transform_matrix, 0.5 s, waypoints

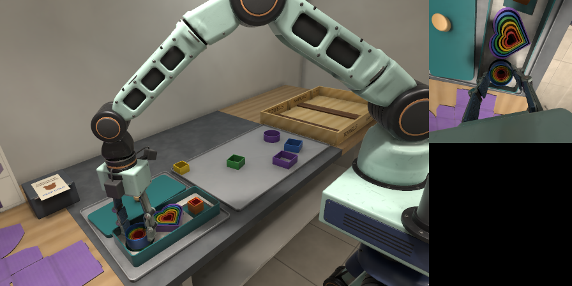R 420 426 52, -1 -1 -100, -88 -48 1, 58. Base. Camera -110 632 535, 67 -60 -44, -68 -73 -6
matrix: 0.478 -0.878 -0.007 0.420 -0.878 -0.478 -0.006 0.426 0.002 0.009 -1.000 0.052; gripper: 0.058
base: 0.000 0.000 0.000

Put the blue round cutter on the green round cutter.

matrix: 0.478 -0.878 -0.005 0.420 -0.878 -0.478 -0.005 0.426 0.002 0.007 -1.000 0.042; gripper: 0.049
